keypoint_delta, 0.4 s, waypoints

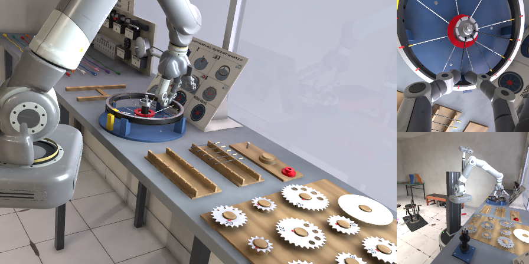R -38 434 1309, -7 97 23, 44 -17 88, 6, tips 0 -16 176, 30 124 158, 0 14 178, -30 124 158. Base. Camera 552, 6 38 92, 99 -15 0

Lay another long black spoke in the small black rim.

R595482428505502478483503484t500500500i500500499m500500500r500501499 B500500500
